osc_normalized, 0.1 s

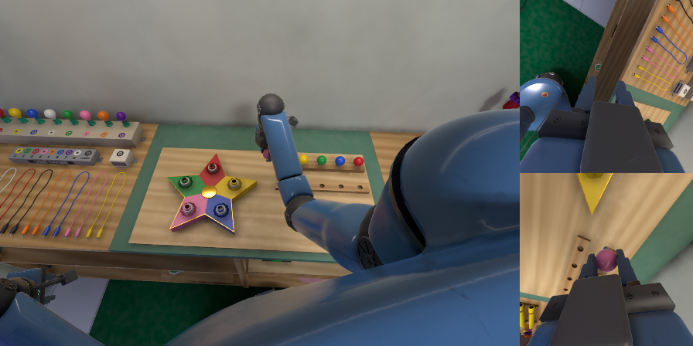R 561 -326 931, 2 -1 -100, 100 9 2, 38. L 432 390 962, 36 18 -91, 91 -29 31, 39. Base. Camera 93 -34 1617, 49 -27 -83, -48 -88 0

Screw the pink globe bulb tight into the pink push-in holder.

[-0.005, 0.159, 0.002, -0.009, -0.020, 0.199, 0.41, 0.000, 0.000, 0.000, 0.000, 0.000, 0.000, 0.17, 0.000, 0.000, 0.000]
